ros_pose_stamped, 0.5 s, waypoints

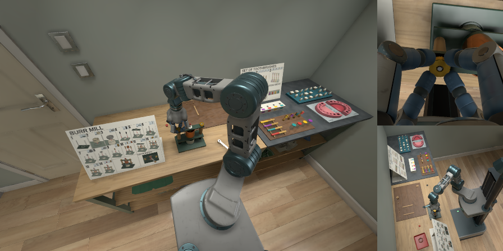R 469 82 996, 0 0 -100, -62 -78 0, 23, tips 0 -21 156, 21 0 157, 0 21 157, -22 0 157. Base. Head -15 50. Camera 15 143 1561, 62 -17 -76, -26 -97 0
pose: {position: {x: 0.4687, y: 0.0816, z: 0.9962}, orientation: {x: 0.944, y: -0.330, z: -0.001, w: 0.001}}
gripper: {position: 0.0232}
thumb: {thumb_x: 0.0000, thumb_y: -0.0213, thumb_z: 0.1564}
index: {index_x: 0.0205, index_y: 0.0000, index_z: 0.1567}
middle: {middle_x: 0.0000, middle_y: 0.0209, middle_z: 0.1568}
ring: {ring_x: -0.0216, ring_y: 0.0000, ring_z: 0.1568}
base: {forward: 0.0000, left: 0.0000, turn_left: 0.000}
head: {pan: -0.264, tilt: 0.871}

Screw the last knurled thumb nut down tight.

pose: {position: {x: 0.4674, y: 0.0767, z: 1.0238}, orientation: {x: 0.951, y: -0.308, z: -0.001, w: 0.000}}
gripper: {position: 0.0616}
thumb: {thumb_x: 0.0000, thumb_y: -0.0406, thumb_z: 0.1573}
index: {index_x: 0.0411, index_y: 0.0000, index_z: 0.1569}
middle: {middle_x: 0.0000, middle_y: 0.0410, middle_z: 0.1570}
ring: {ring_x: -0.0409, ring_y: 0.0000, ring_z: 0.1569}
base: {forward: 0.0001, left: 0.0000, turn_left: 0.000}
